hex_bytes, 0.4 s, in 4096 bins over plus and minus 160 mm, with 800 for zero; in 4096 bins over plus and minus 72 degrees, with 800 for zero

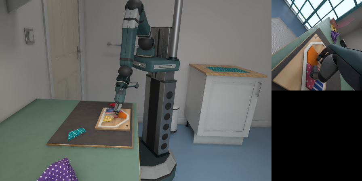R -80 409 902, -20 98 4, -5 3 -100, 10, tips 18 29 106, 18 65 107, 6 44 74. Base. Camera 434, 1 29 96, 100 -5 0

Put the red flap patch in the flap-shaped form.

7E97FA752800800800E46800800800800800800800800800800800800
